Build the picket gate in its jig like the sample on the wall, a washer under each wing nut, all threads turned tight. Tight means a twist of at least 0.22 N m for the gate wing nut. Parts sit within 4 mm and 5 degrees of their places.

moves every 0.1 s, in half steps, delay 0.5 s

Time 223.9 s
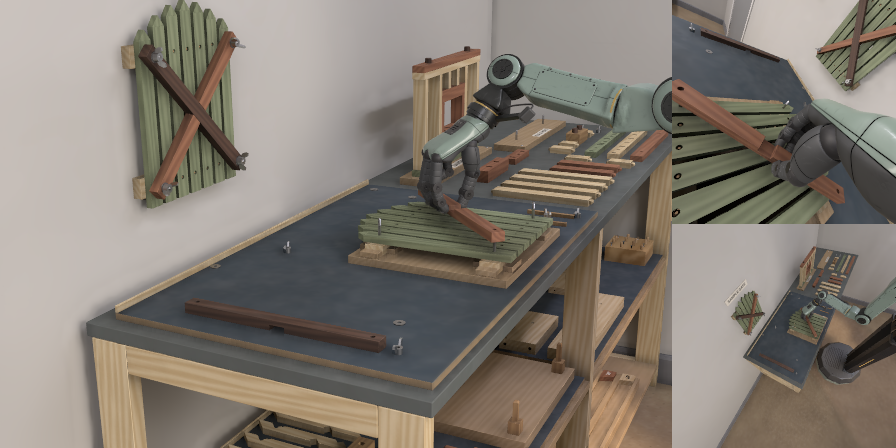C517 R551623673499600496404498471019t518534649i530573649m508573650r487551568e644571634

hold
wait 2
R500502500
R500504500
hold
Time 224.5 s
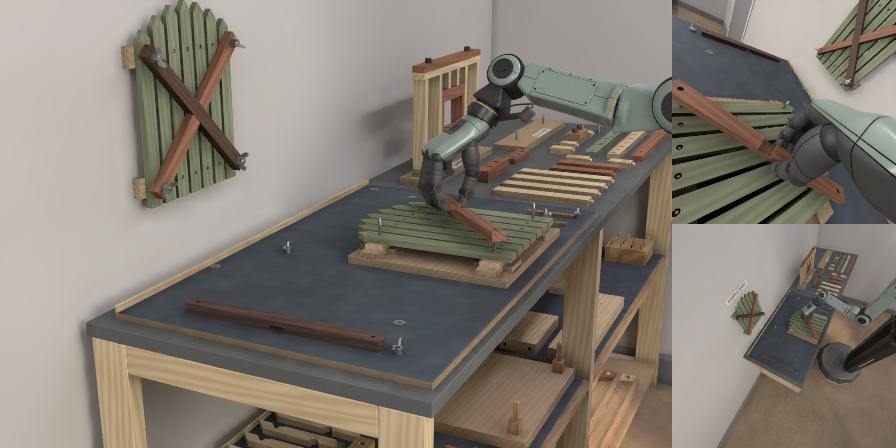C517 R551623673499600496404498471019t518534649i530573649m508573650r487551568e645571634

hold
hold
R500502500
R500504500
R500504500
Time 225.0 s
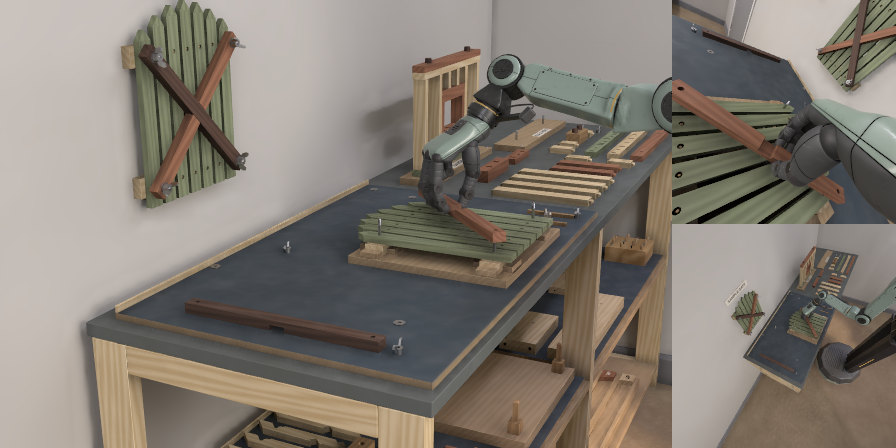C517 R551623673499600496404498471019t519535649i530573649m508573650r487551568e645571634

R500506500
R500510500
hold
R500510500
Rt501526492i499488496m499488494
hold
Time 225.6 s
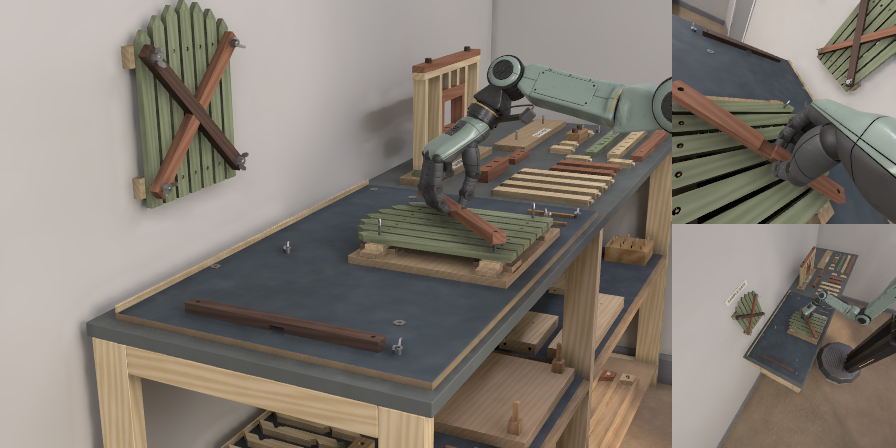C517 R551624673499600496404498471019t519535649i530573649m508573650r487551568e644571634

hold
hold
R500506500
R500514500500500498500
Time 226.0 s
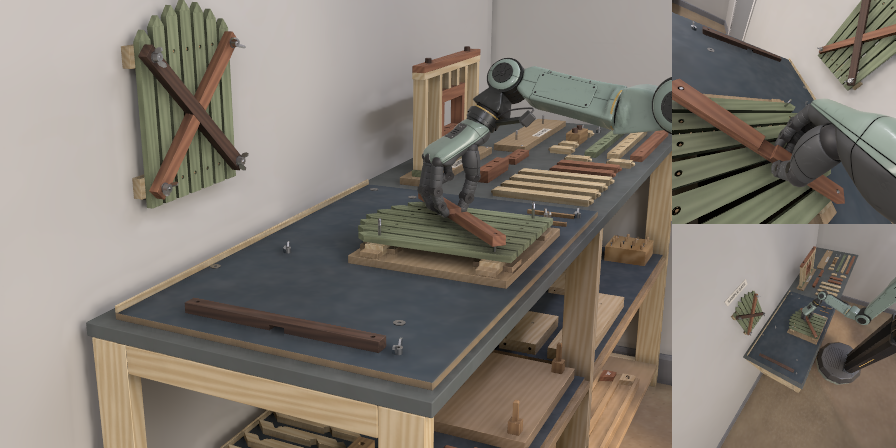C517 R551625673499600496404498471019t519534649i530573649m508573650r487551568e645571634

R500516500
R498512500
hold
hold
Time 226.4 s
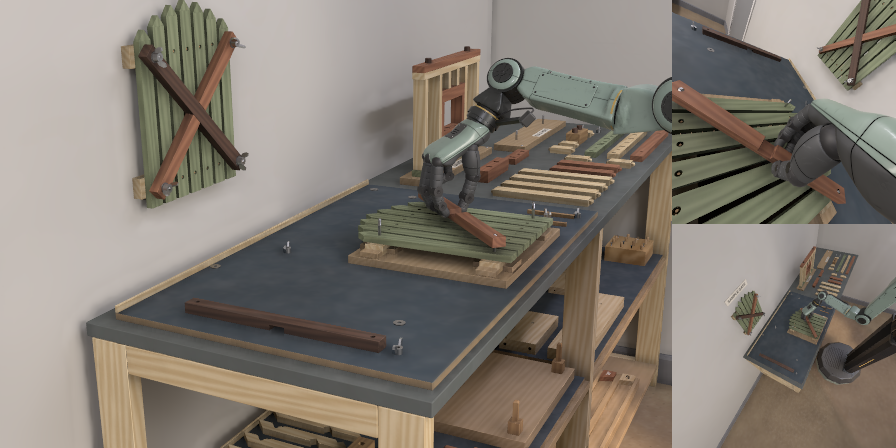C517 R551625673499600496404498471019t518534649i530573649m508573650r487551568e644571634

R500504500
hold
Rt501520494i499491497m500491496
Rt500507499i500497499m500497499
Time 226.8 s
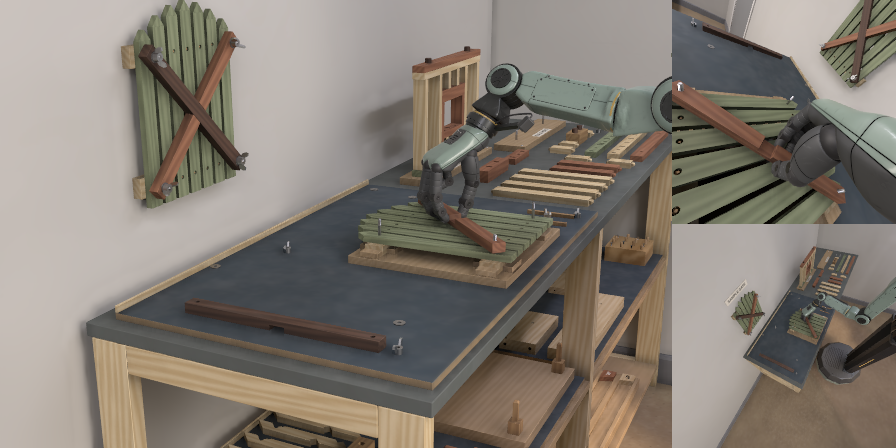C517 R551628673500600496404499471019t518534649i530573649m508573650r487551568e644570634

Rt500499500i500501500m500501500
hold
Rt500499500i500501500
Rt500499500m500501500
Rt500497500i500503500m500503500
Rt500493500i500508500m500509500r500499503
Rr500498507
Rt501493500i500505500m500505500r500497508
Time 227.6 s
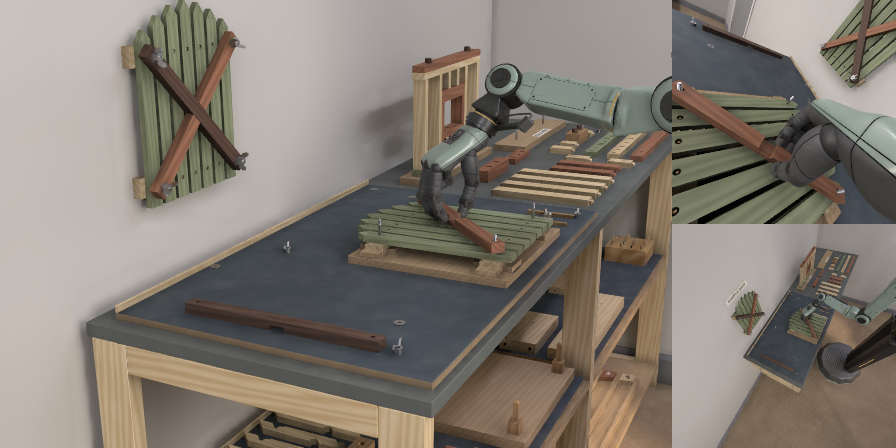C517 R551628673500600496404499471022t519533649i531574650m508574650r487551568e644570634

Rr500498508
Rr500499505
Rr500500503
Rm501500500r500500502
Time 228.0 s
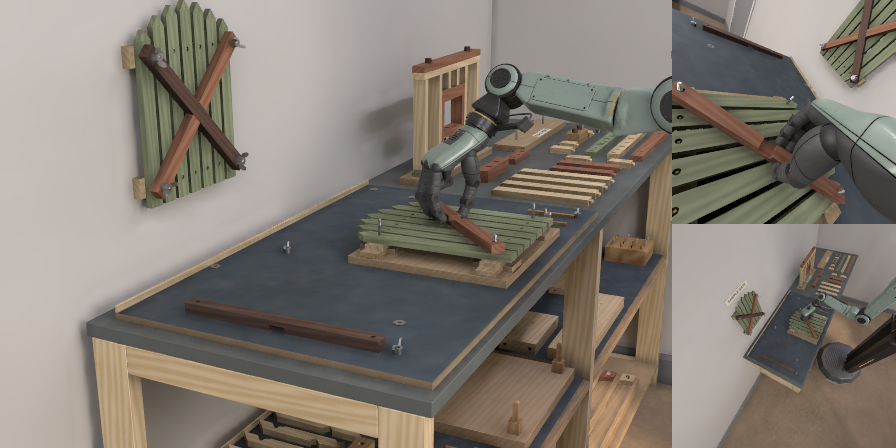C517 R551628673500600496404499471030t519531648i531580650m508580650r487551569e644570634

Rt501499501
R502500500t500500501i500501500m500501500
R502484500t500501500i500499500m500499500
R500464498t500502500i500501500m500501500
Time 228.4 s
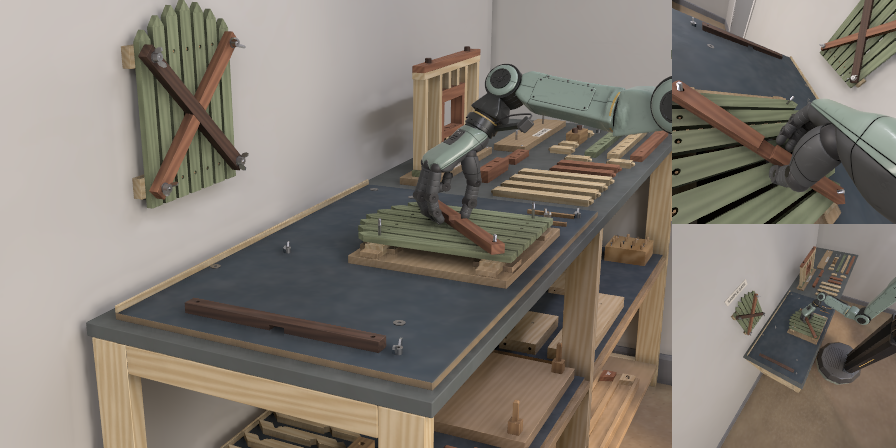C517 R550628673500600496404498471037t519527648i531582650m508583650r487548578e644570634

R496440493
R489432482500498498500i500501500m500501500
R467444451500492498500
R444464417500484500500
R434482401500478500500
R431488396500474500500
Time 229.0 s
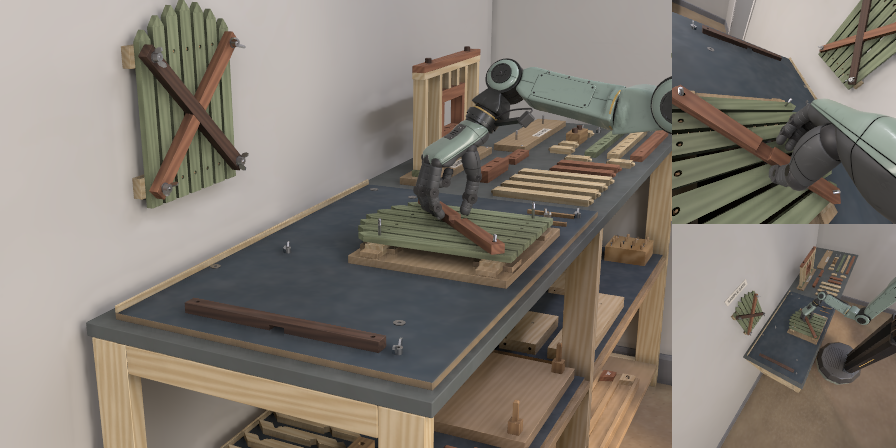C517 R551624673500600496404499471036t520527649i531582650m508583650r487548580e644571634

R430490394500474502500
R433490395500472502500
R433492395499472502500
R430490394499472502500
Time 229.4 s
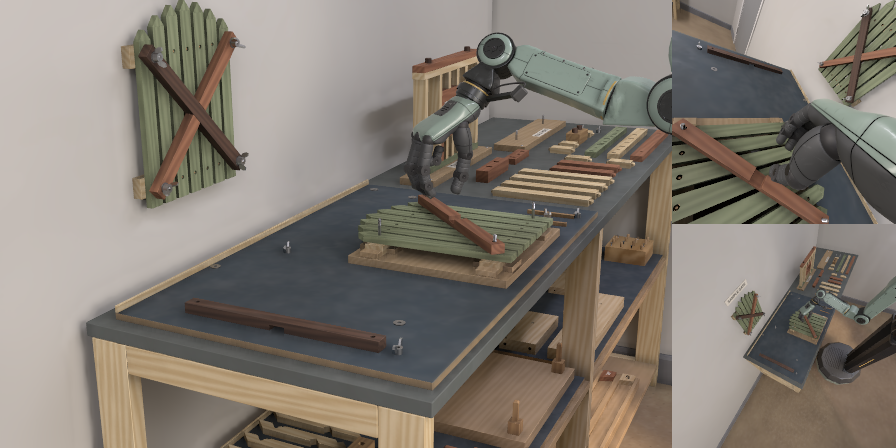C517 R544612663500600497406499465036t520529649i531583650m508583650r487548580e641570634

R430490394500470502500
R430490394500470502500
R433492395499472502500
R433490395499472502500
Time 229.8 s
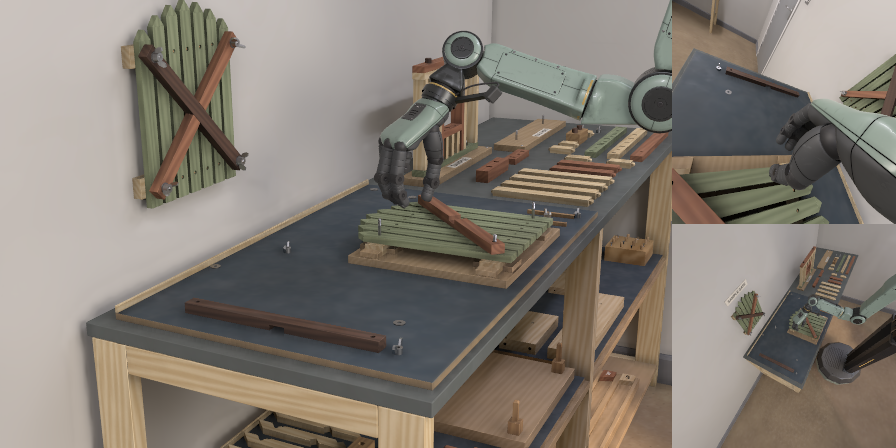C517 R529610640501600498415500447036t520529649i531583650m508583650r487548580e631569634

R433490395499474502500
R431490396499476502500
R434490399500476502500
R437490406500480502500
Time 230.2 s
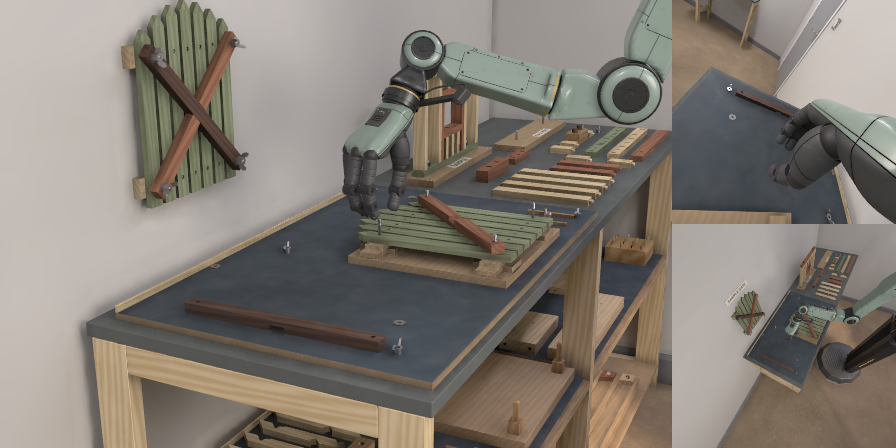C517 R516608620501600500427501432036t520529649i531583650m508583650r487548580e615564631

R447492418499488502500
R456492431499494502500
R467494449
R475496465
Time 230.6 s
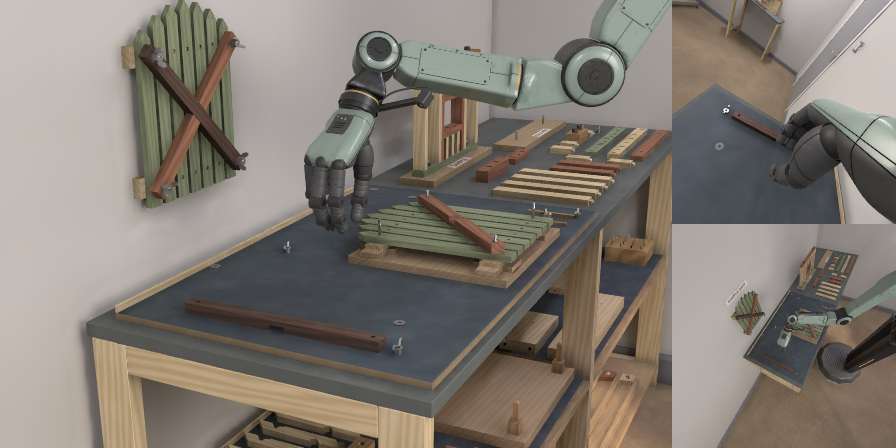C517 R499606594501600500444500417036t520529649i531583650m508583650r487548580e597554625

R485498483
hold
hold
hold
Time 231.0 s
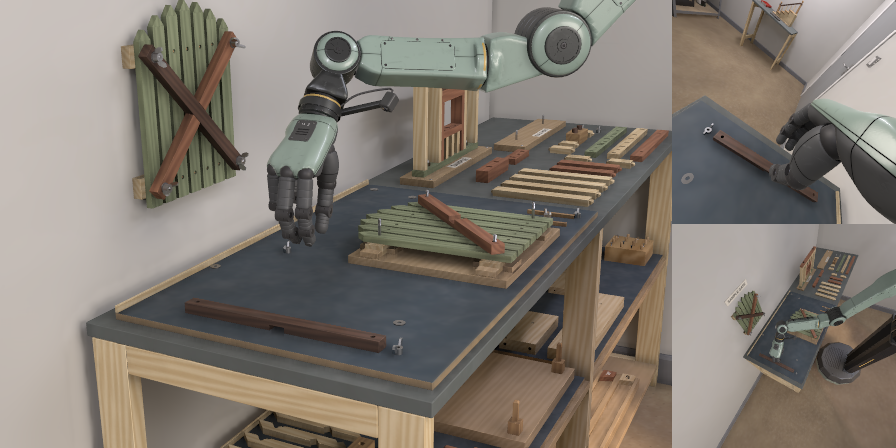C517 R487604576501600501453501412036t520529649i531583650m508583650r487548580e581541617

R500504500
R500514500e500512500
R500528500e500530500
R500542500e500540500
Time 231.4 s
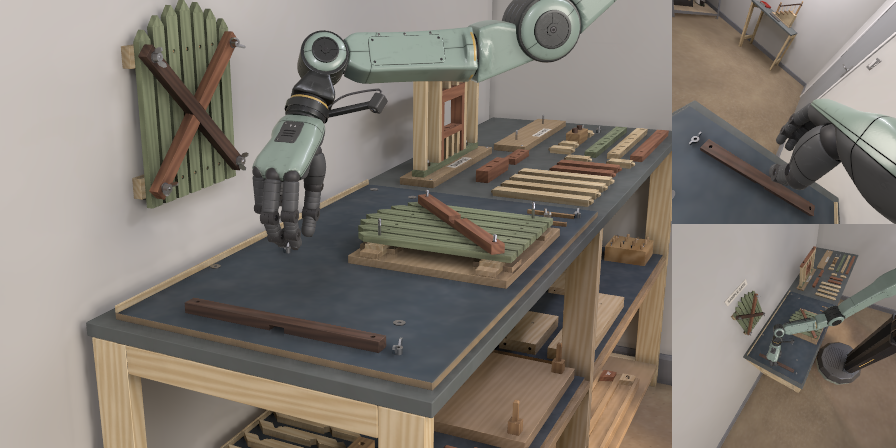C517 R483603571500600500453501412036t520529649i531583650m508583650r487548580e577536614

R500550500e498540500
R500548500e498538500
R502542500e500540500
R500536500e500540500
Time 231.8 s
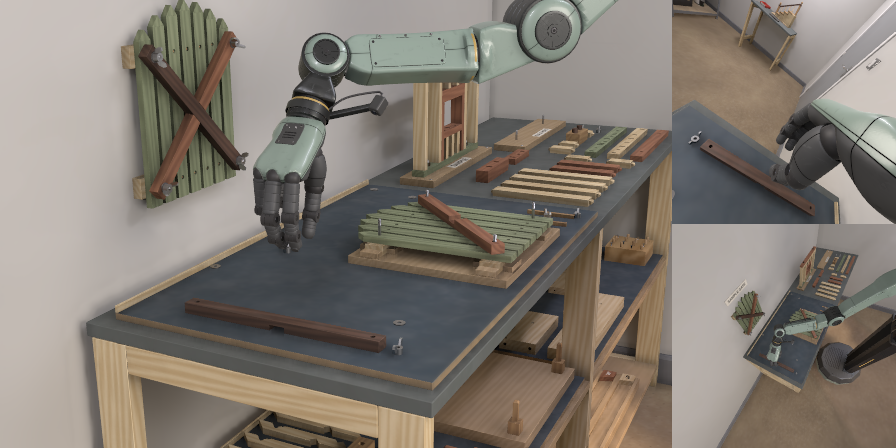C517 R483604571500600500453500412036t520529649i531583650m508583650r487548580e577537614

R500538500e500540500
R500538502e500540502
R500536502e500540502
R500536500e500540500
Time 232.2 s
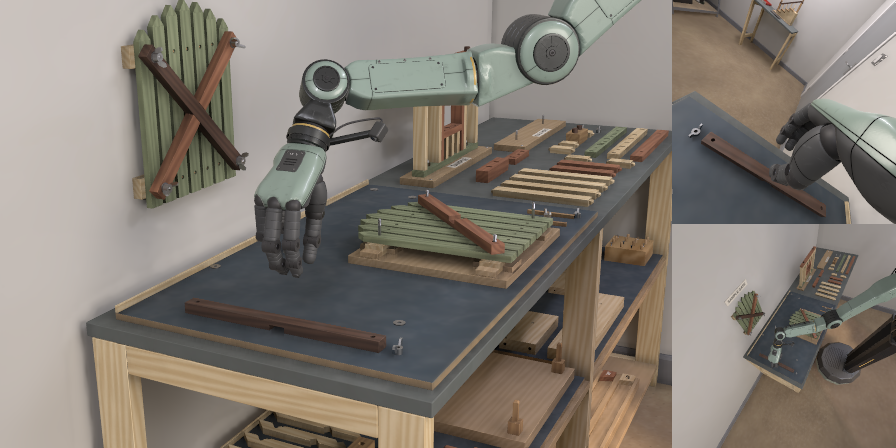C517 R483615571500600500453500412036t520529649i531583650m508583650r487548580e577546614

R500536500e500540500
R500526500e500540500
hold
hold
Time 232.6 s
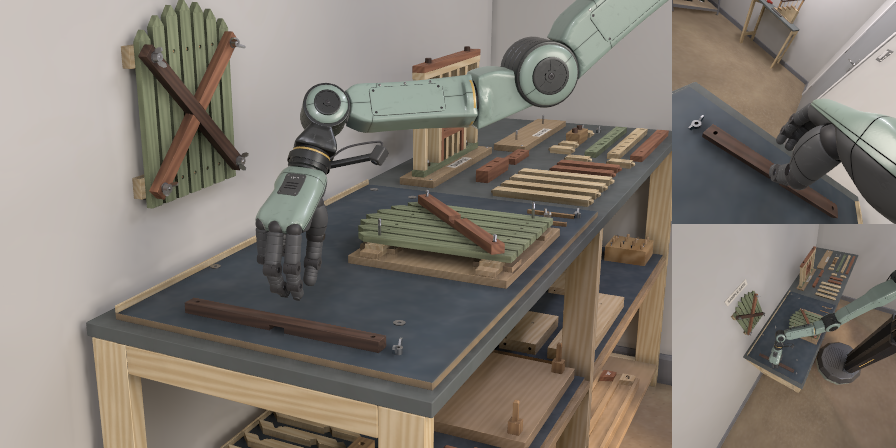C517 R483623571500600500453500412036t520529649i531583650m508583650r487548580e577555614

hold
hold
hold
R500512502
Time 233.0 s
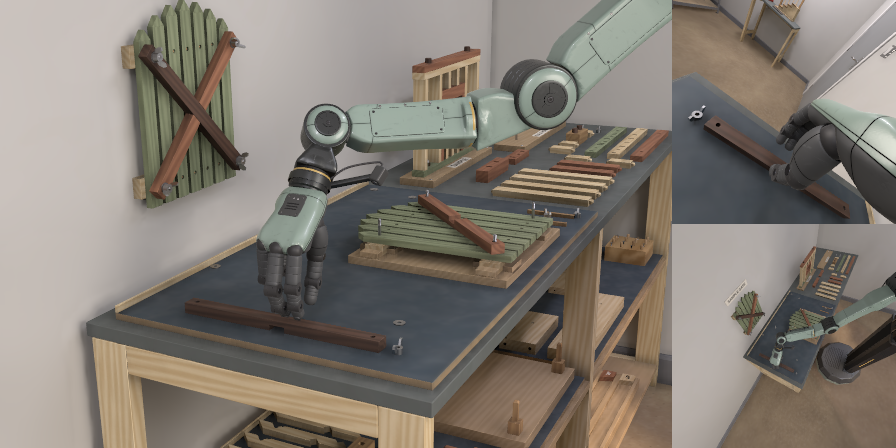C517 R483631571500600500453500412036t520529649i531583650m508583650r487548580e577564614

R502522501500502500500
R502528501
R502530501
R500526500
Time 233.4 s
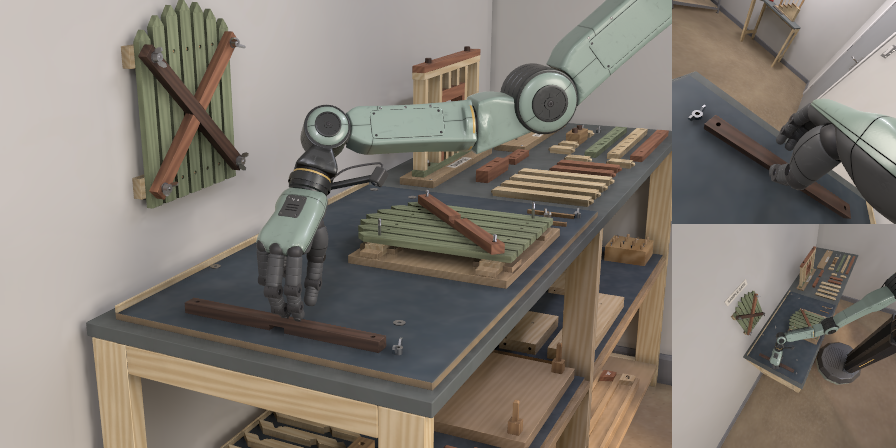C517 R483631571500600500453500412036t520529649i531583650m508583650r487548580e577564614

R500522500
R500512500
hold
hold
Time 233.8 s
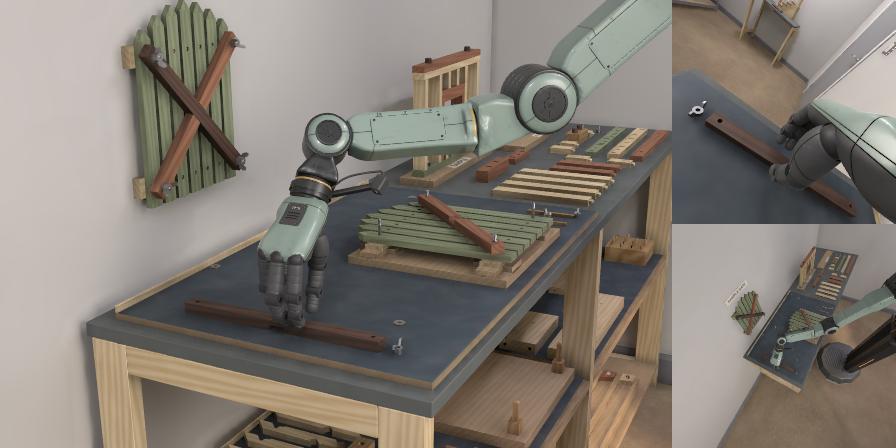C517 R484635571500600500453500412036t520529649i531583650m508583650r487548580e577564614

Rt500504500i500497500m500496500
Rt500505500i500496500m500495500
Ri500496500m500495500
Rt500506500i500496500m500495500
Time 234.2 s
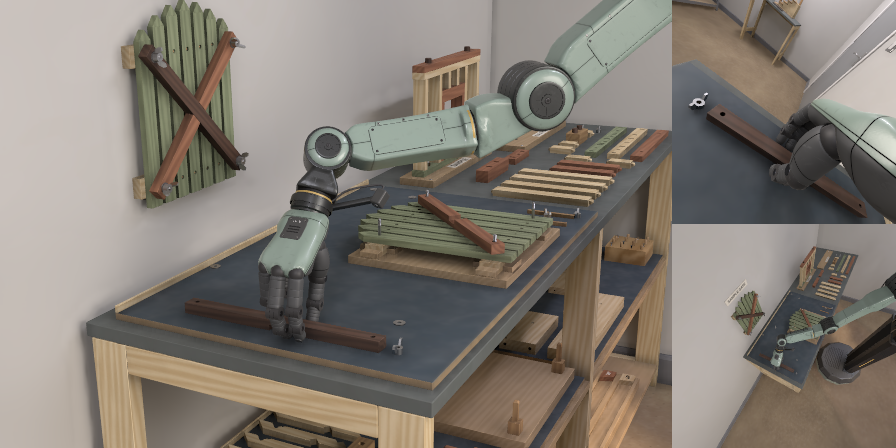C517 R484639571500600500453500412036t520529649i531583650m508583650r487548580e576563614

Rt500506500i500496500m500495500
Rt500507499i500496500m500495500
Rt500508499i500495500m500500499
Rt500508499i500495500m500501500
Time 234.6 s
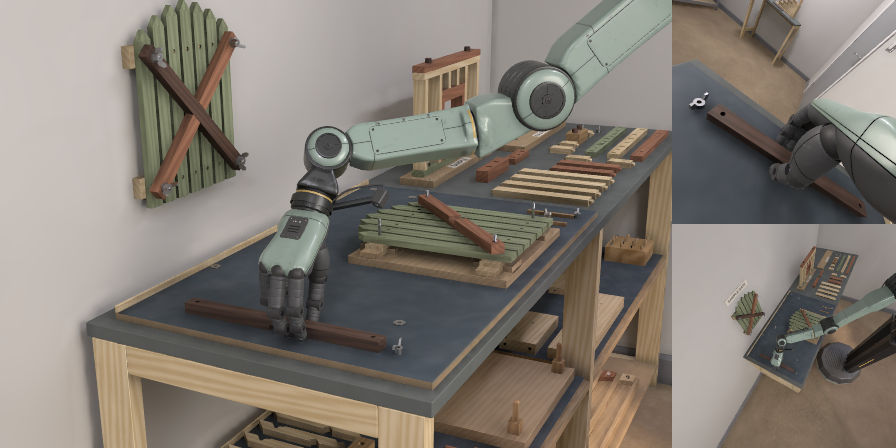C517 R484639571500600500453500412031t520530649i531580650m508580650r487548580e576563614

Rt500503499i500495500
Rt500508498i499498499m500496499
Rt501518495i499494497m499492497r500500497
Rt502527491i498490496m499488495r500500496
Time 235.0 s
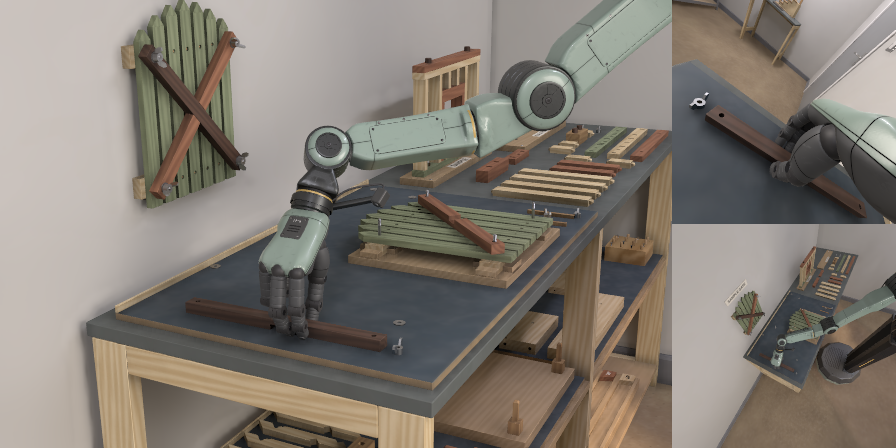C517 R484639571500600501453501412024t520532649i531576650m508575650r487548580e576563614

Rt503529491
Rt503527491i498489496r500500496
Rm499489495
Rr500500497
Rr500501497
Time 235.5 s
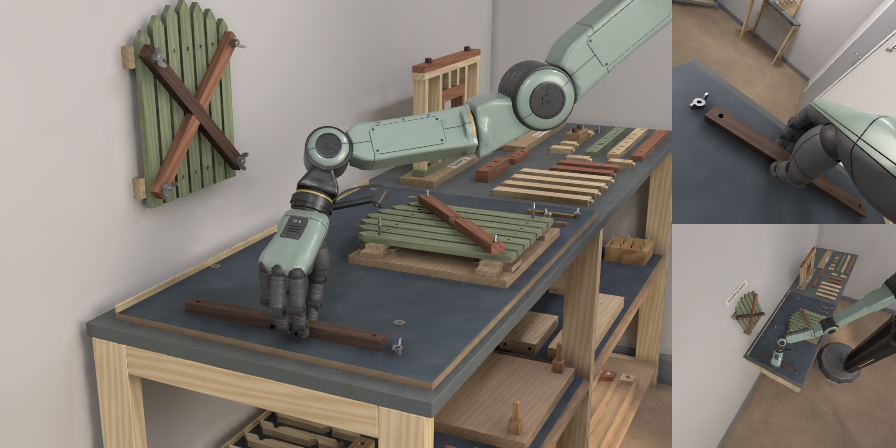C517 R484639571500600500453501412021t520533649i531573650m508574649r487548579e576563614

R500492502
R504476507m500489496r500501497
R514462521
R524454539498502500500r500501497
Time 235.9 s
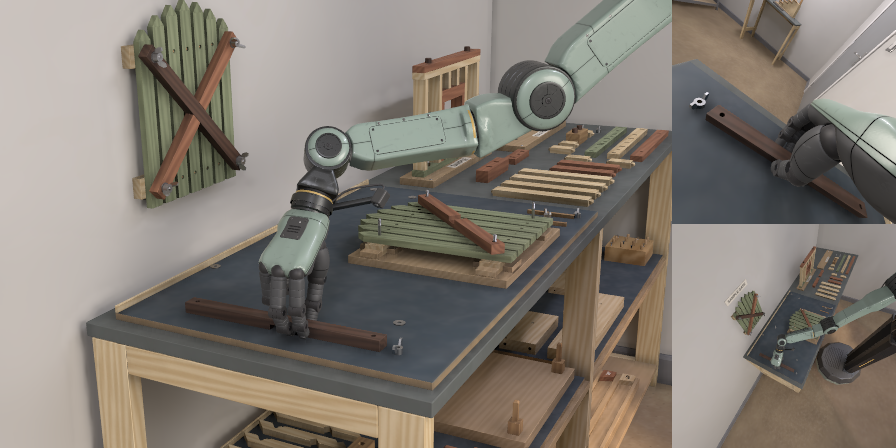C517 R484639571500600500453501412019t520535649i530574649m508574649r487548574e576563614

R531456548498508500500
R531464548500520500500
R530472546502530500500t502525492m499488495r500502499
R531472548502538500500
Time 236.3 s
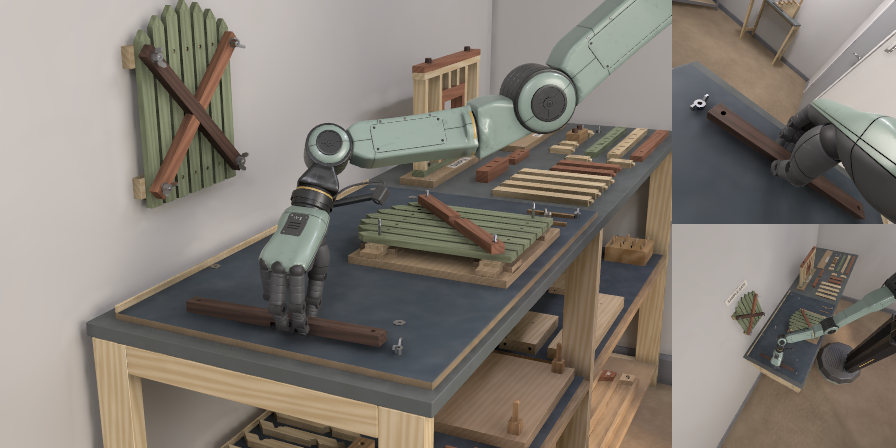C517 R484637572500600500453500412019t520536649i530574649m508574649r487549571e578565614

R536470553500546498500
R539468556500550498500
R538468561502554500500
R537470559502556500500
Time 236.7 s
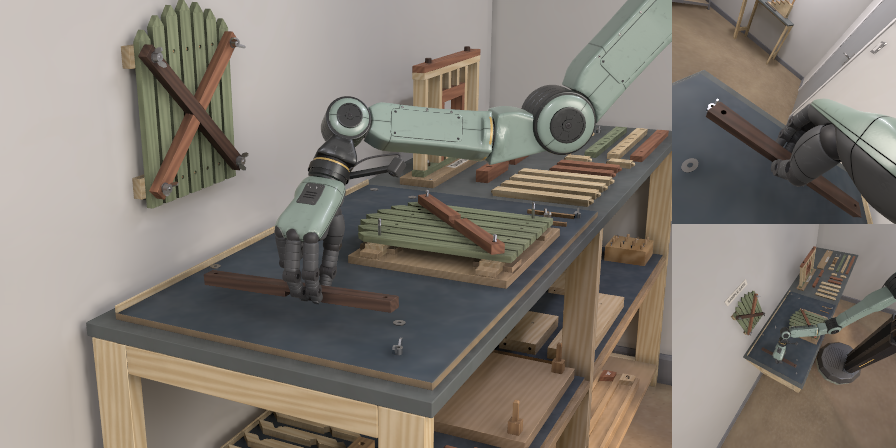C517 R490628581499600499446499416019t520536649i530574649m508574650r487550568e588575619

R537474557502556500500
R537478557502556500500
R537480557502556500500
R535484557502556500500
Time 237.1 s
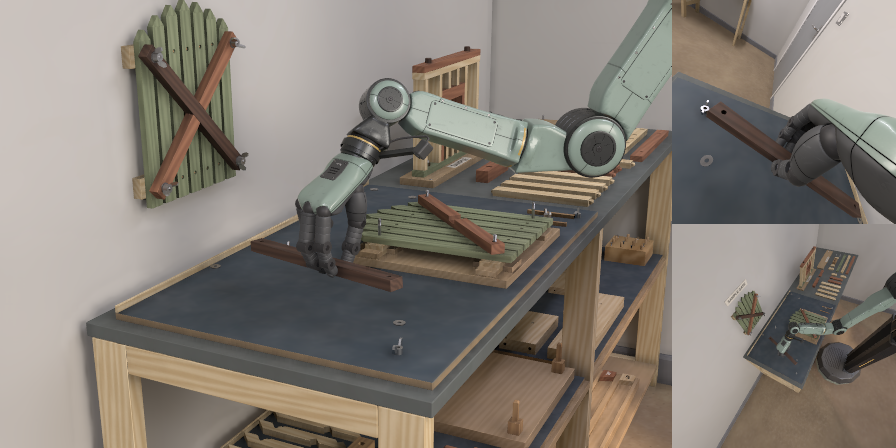C517 R498621592499600499422499438019t519536649i530574649m508574650r487552567e602585622

R535490559503556497500
R537494559503556497500
R537498559502556500500
R537500559502556500500
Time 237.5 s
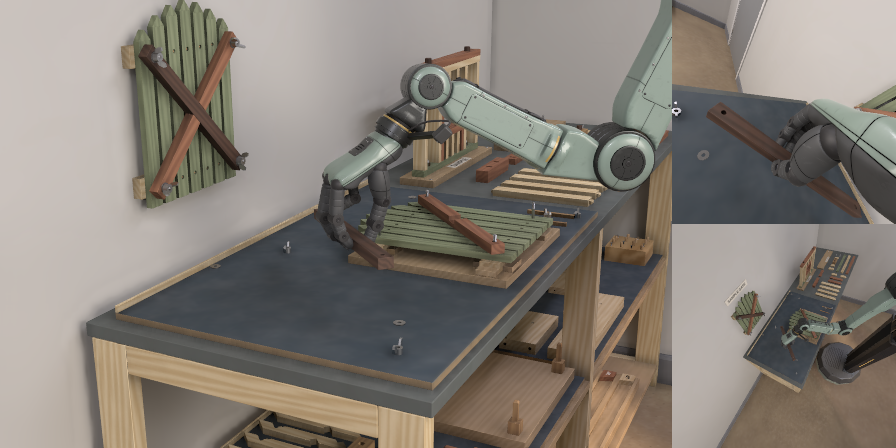C517 R506615605499600500403499476019t519536649i530574649m508574650r487552567e614591624

R538500561504556499500
R538502561503556497500
R538504561501556498500
R539504565501556498500
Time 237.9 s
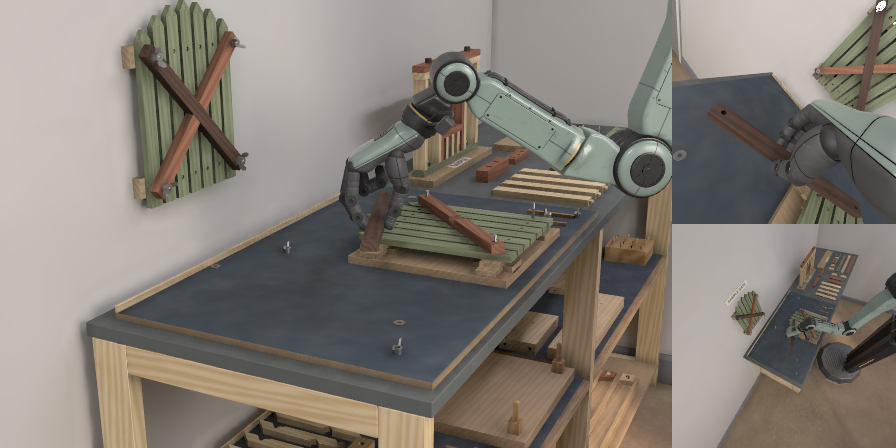C517 R513613616500600501401500512019t519536649i530574649m508574650r487552567e622594624

R542504568503558497500
R544504569503556497500
R547506573501556498500
R548506577501552498500
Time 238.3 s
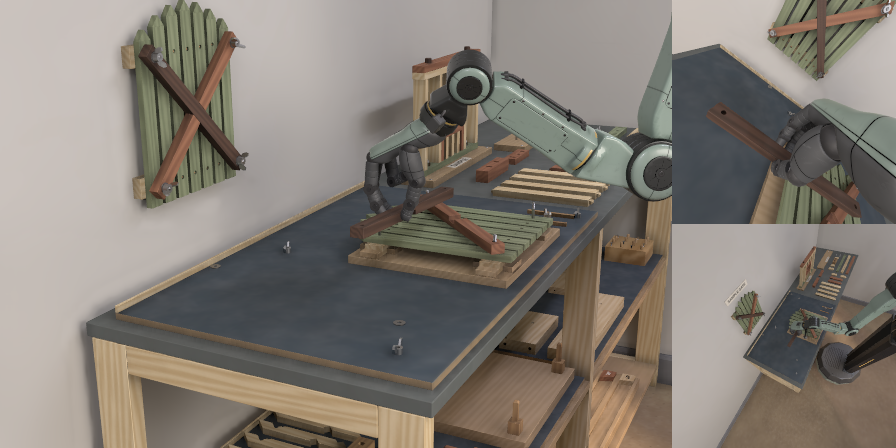C517 R523613631500600501417500556019t519536649i530574649m508574650r487552567e626595624

R545508571501532498500
R538512563501512498500
R528516545
R517516527
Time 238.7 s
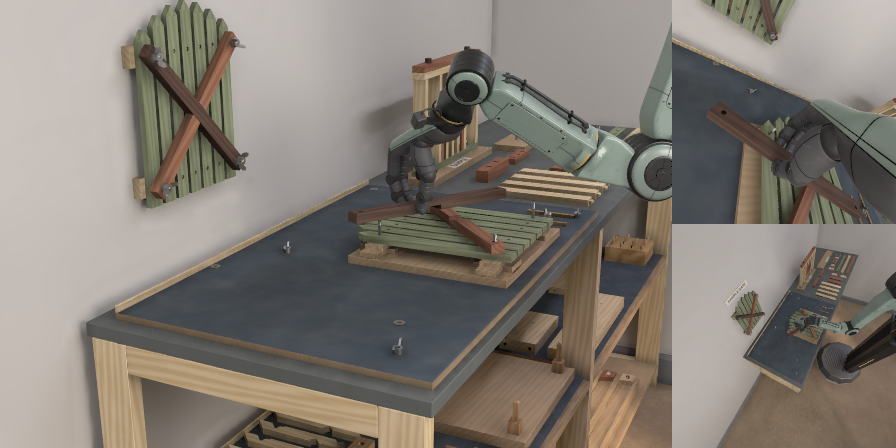C517 R532614645501600501448500585019t519536649i530574649m508574650r487552567e627595625

R507510513
hold
R500500500502502500500
Rm500487494
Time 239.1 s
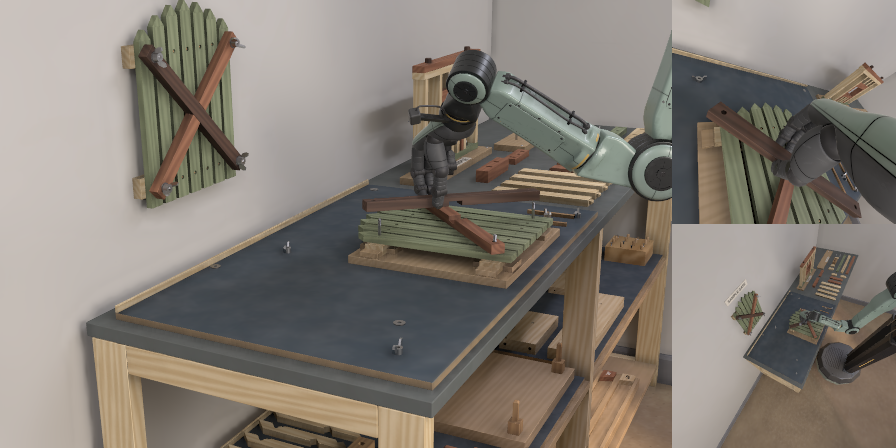C517 R542616660502600500471501596019t519536649i530574649m508574650r487552567e631596628

hold
hold
R500502498500498500500
R500504498
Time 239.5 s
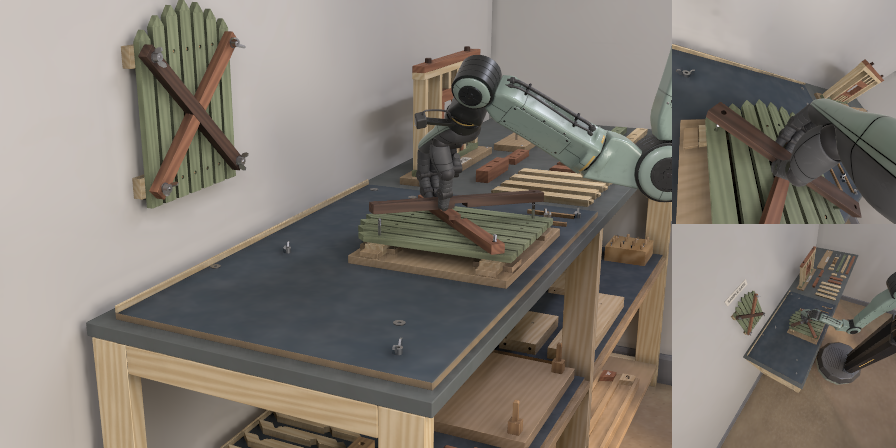C517 R544618664502600500471500596019t519536649i530574649m508574650r487552567e633597628

R502504500500498498500
R502502500
hold
R500500500
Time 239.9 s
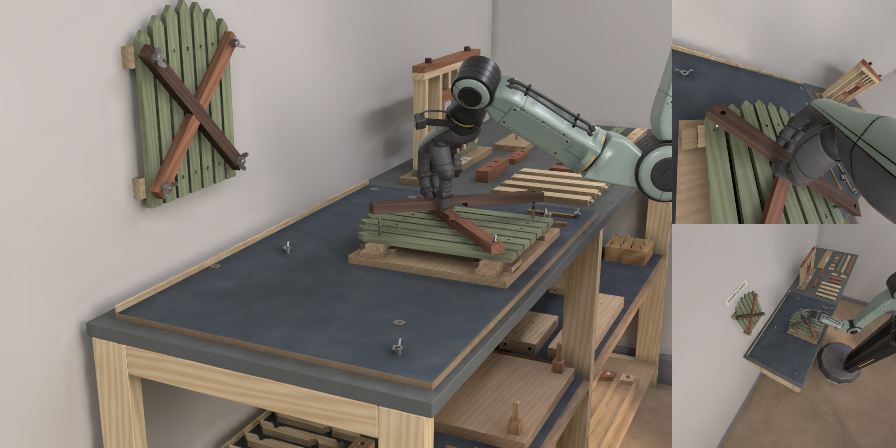C517 R544618664503600501472500596019t519536649i530574649m509574650r487552567e633597628

hold
R500500500
hold
hold
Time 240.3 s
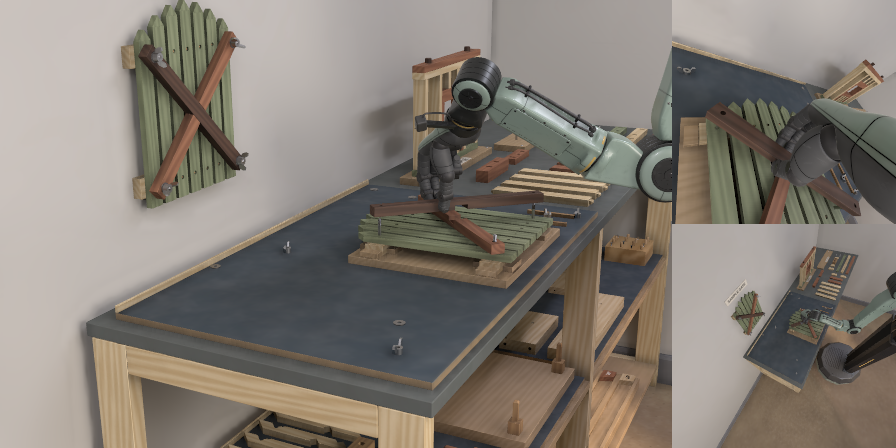C517 R544619664503600501471500596019t519536649i530574649m509574650r487552567e634597628

R500500500501502498500
R498502499501504496500
R498502499
R498502500
R500504500
R502506500
R500506500
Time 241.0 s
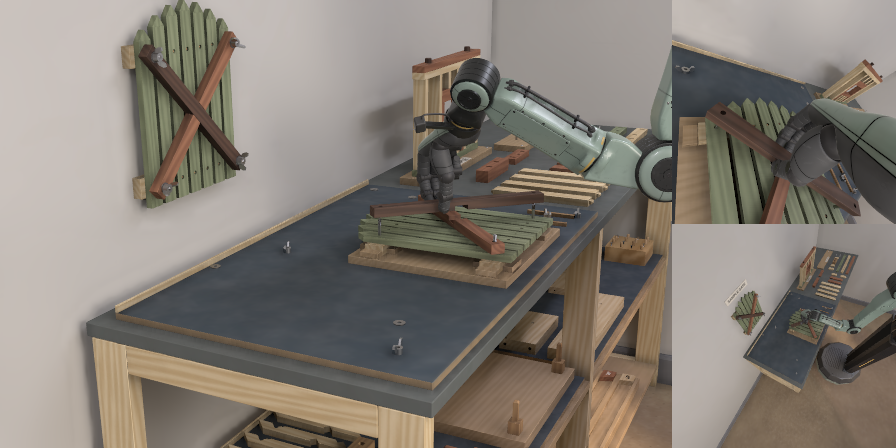C517 R544619664504600501472500596019t519536649i530574649m509574650r487552567e633597628

R500508500
hold
hold
hold
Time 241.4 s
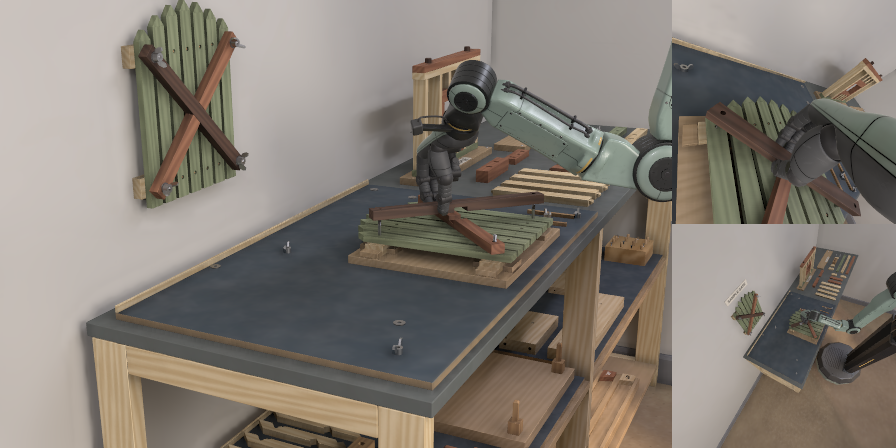C517 R544620664505600501472500596019t519536649i530574649m509574650r487552567e632597628

R500504500
R500510500
R500510500
R500508500
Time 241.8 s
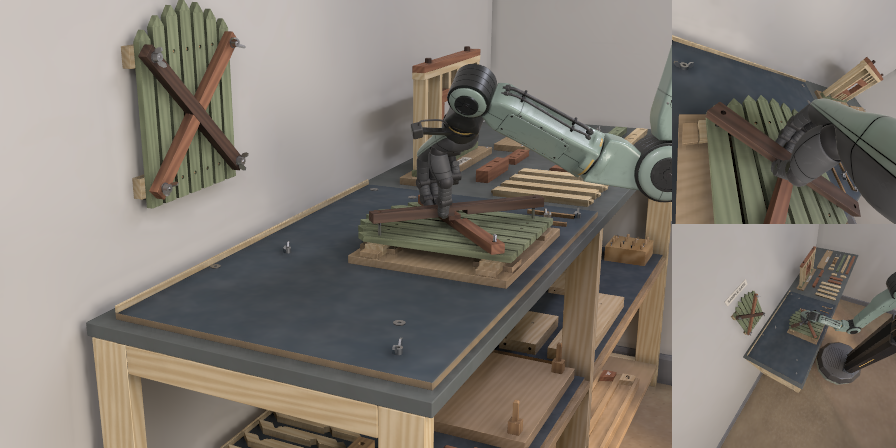C517 R544622664505600501472500596019t519536649i530574649m509574650r487552567e633597628

R500508500
R500510500
hold
Rt503524492m498486493
hold
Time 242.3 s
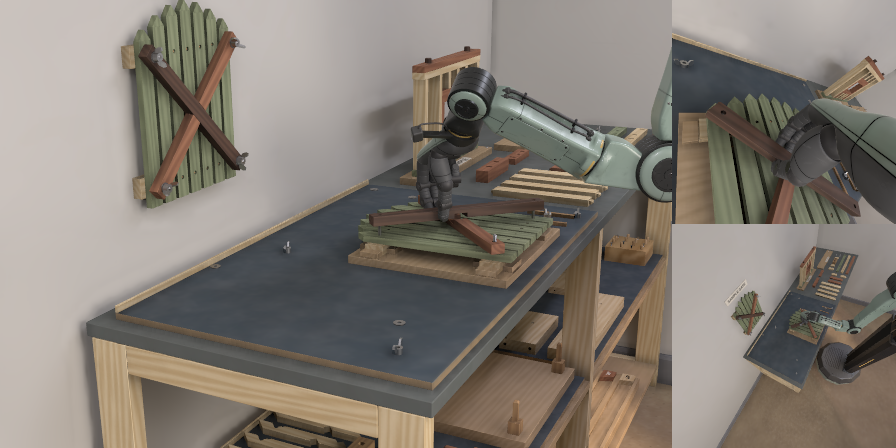C517 R544623664505600501472500596019t519536649i530574649m509574650r487552567e634597628

R500500500501500498500
hold
hold
R500502502498500500500
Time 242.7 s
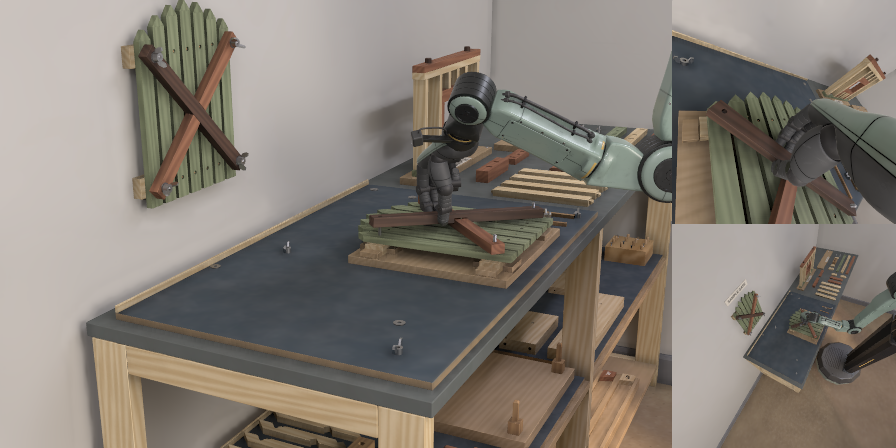C517 R544625664505600501472500596019t519536649i530574649m509574650r487552567e634597628

R500506502
R502504501498500500500
R502502500
R500502498
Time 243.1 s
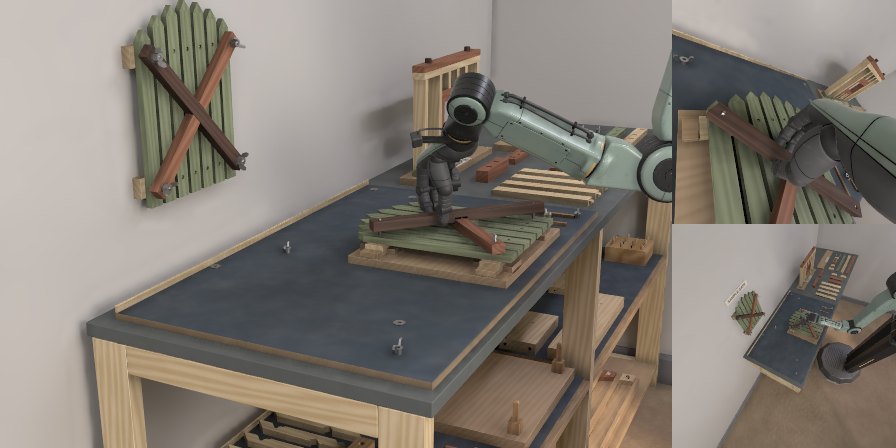C517 R544625664506600502472500596019t519535649i530574649m508574649r487552567e634597628

hold
hold
R500502500
R500504500
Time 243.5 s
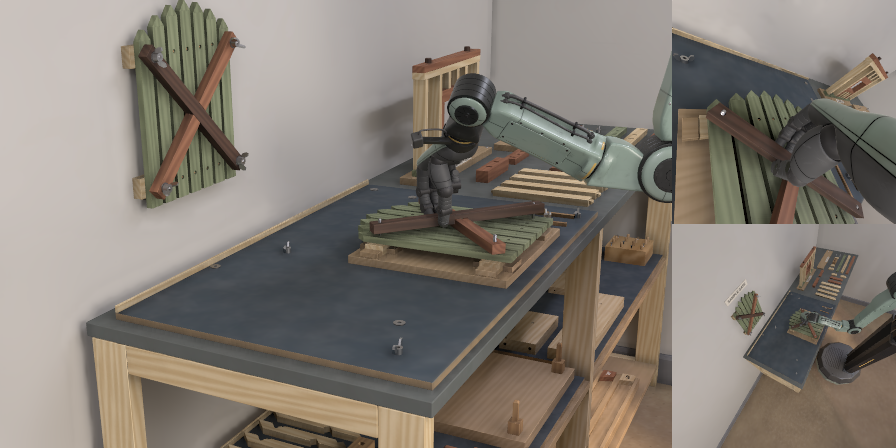C517 R544626664505600500472501596019t520535649i530574649m508574649r487552567e634597628

R500508500
R500510500
R500512500
hold
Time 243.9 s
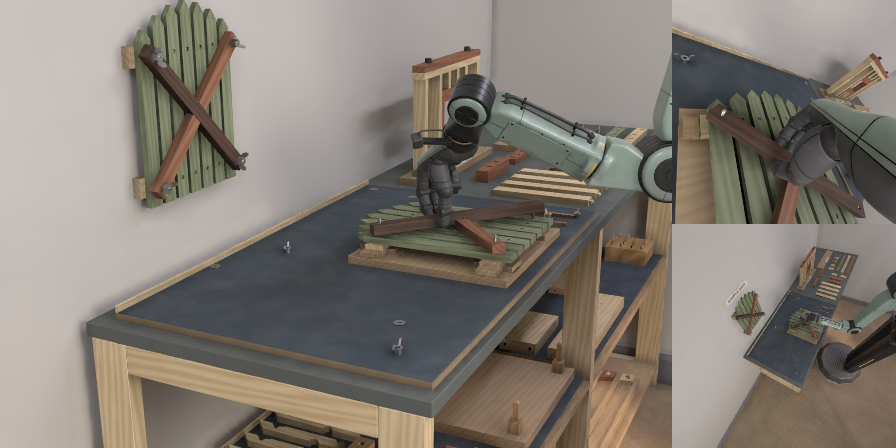C517 R544626664505600500472501596019t520535649i530574649m508574649r487552567e634597628

hold
R502506500500500502500
R504500499500500506500
R504496499500500508500
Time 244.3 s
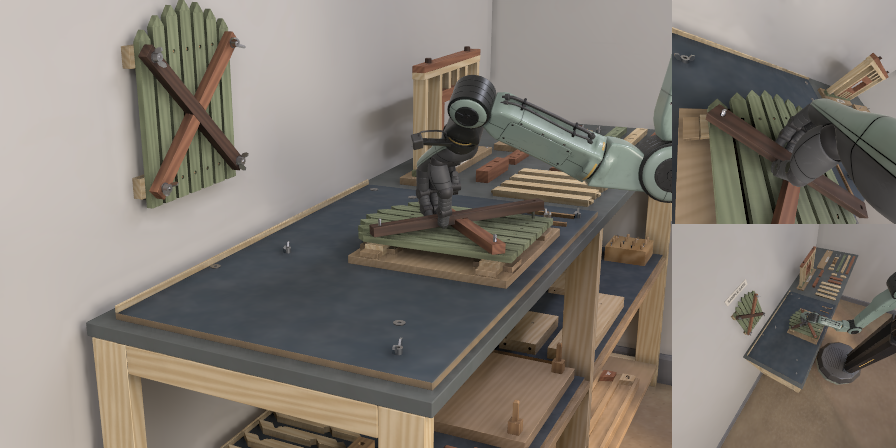C517 R544627664505600500472501596019t519535649i530573649m508573649r487552567e635597628

R502494500500500508500
hold
R500500502500500502500
hold
R500502500t502525492i499489497m500488495
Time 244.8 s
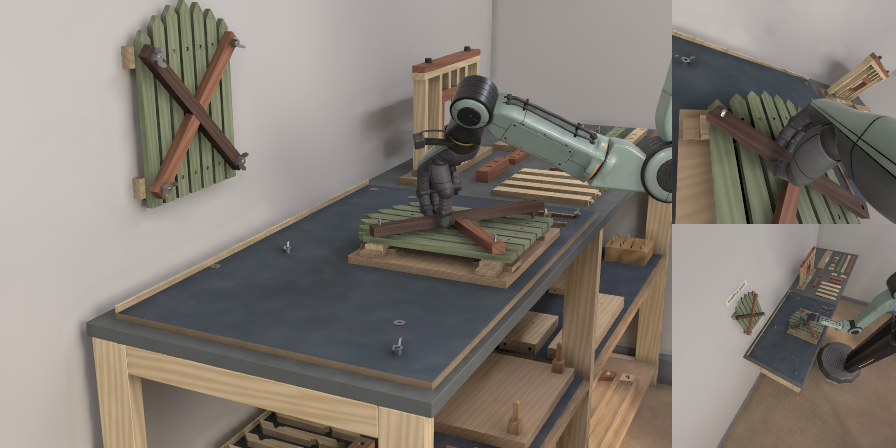C517 R544626664503600500472501596019t519535649i530573649m508573649r487552567e636597628

R501500496
R501500496
hold
R498502500
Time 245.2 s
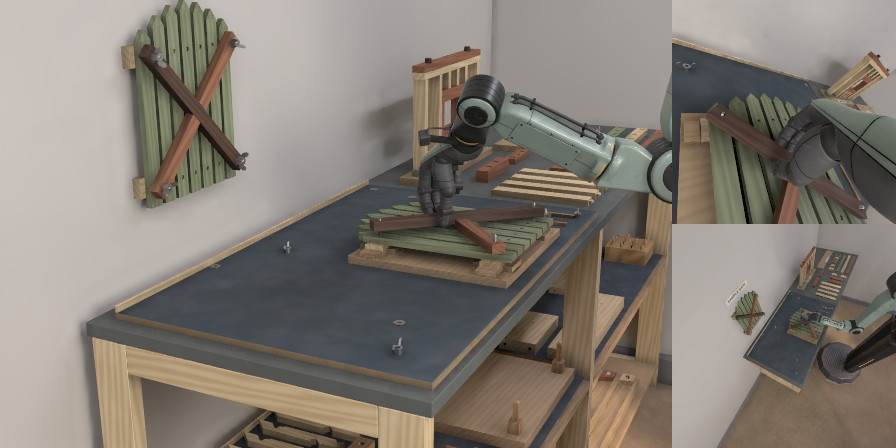C517 R544626664499600500471499596019t520535649i530573649m508573649r487552567e638598628

R499502502
R501500504
R502500501
R502502500
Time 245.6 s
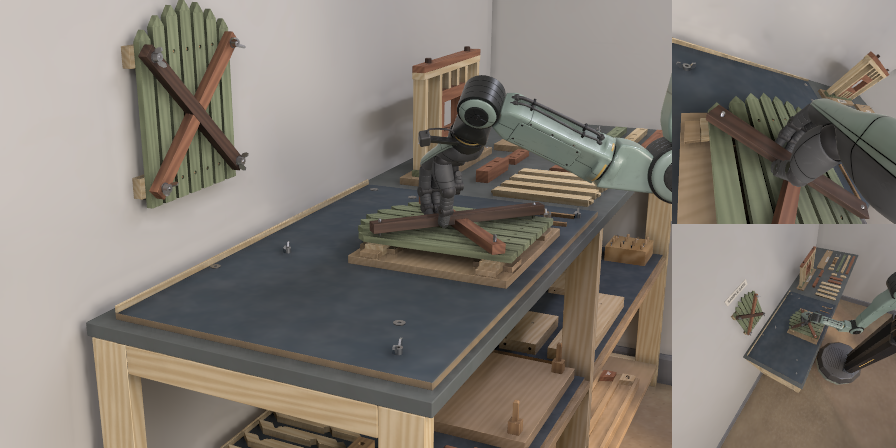C517 R544626664499600500471499596019t520535649i531574650m508574649r487552567e638598628

R499502496
hold
R498502499
R498502500
